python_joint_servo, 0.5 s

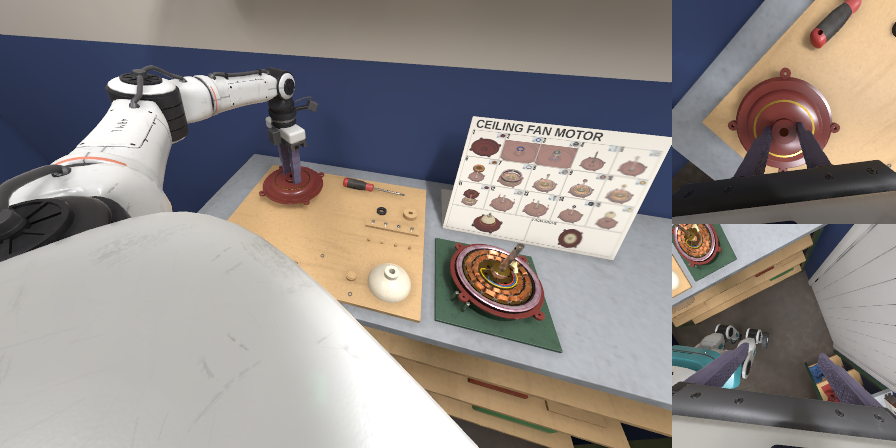R joints 18 132 13 105 -40 107 -159, 272 -379 430, 0 0 -100, 0 -100 0, 128. L joints 91 73 -101 56 96 -81 -19, 440 640 78, 0 1 -100, -3 -100 -1, 46. Torso joints 357. Base. Head 49 46. Camera 123 62 527, 45 53 -72, 76 -65 0
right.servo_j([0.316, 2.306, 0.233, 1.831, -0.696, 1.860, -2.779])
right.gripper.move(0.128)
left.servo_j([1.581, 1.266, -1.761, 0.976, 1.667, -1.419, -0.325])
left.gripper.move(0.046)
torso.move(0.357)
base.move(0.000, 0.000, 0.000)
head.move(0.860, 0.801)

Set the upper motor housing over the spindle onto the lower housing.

right.servo_j([0.317, 2.306, 0.232, 1.830, -0.696, 1.861, -2.781])
left.servo_j([1.747, 1.241, -1.802, 1.302, 1.640, -1.523, 0.023])
left.gripper.move(0.036)
head.move(0.858, 0.801)
